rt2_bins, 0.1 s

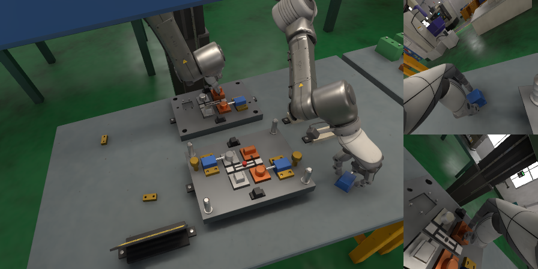R 358 25 73, -2 28 -96, -100 1 2, 0, tips 17 39 134, 17 62 135, 7 49 68, -11 47 60. L 824 248 38, 0 0 -100, -88 -48 0, 21, tips 14 -24 134, 16 -76 136, 7 -47 80, -11 -43 71. Base. Camera 1077 -161 643, -67 9 -74, 26 96 -11

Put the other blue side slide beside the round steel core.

0 127 128 126 128 128 128 255 128 128 128 128 128 128 128 128 128 128 128 128 128 128 126 128 128 128 219 128 127 128 128 130 128 128 128 128 128 128 128 128 128 128
